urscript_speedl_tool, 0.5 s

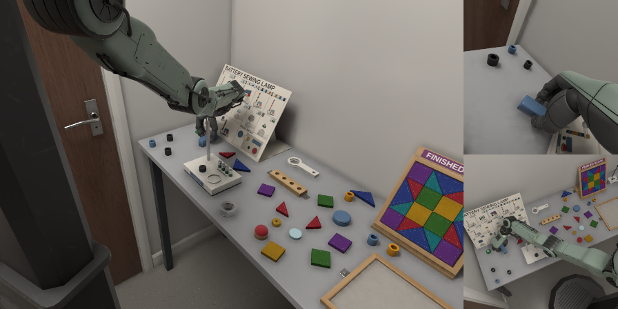R -90 673 1177, 0 100 0, -77 0 64, 24, tips 19 32 149, 31 75 150, 8 75 150, -13 48 79. Base. Camera 704, 1 54 84, 100 -2 0

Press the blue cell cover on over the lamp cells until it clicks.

speedl(in_tool([0.000, 0.000, 0.000, 0.00, 0.00, 0.00]), a=5)
rq_move(241)
set_thumb([0.007, 0.055, -0.028])
set_index([-0.004, -0.029, -0.013])
set_middle([-0.001, -0.029, -0.014])
set_ring([0.000, 0.000, -0.009])
set_base([0.000, 0.000, 0.000])
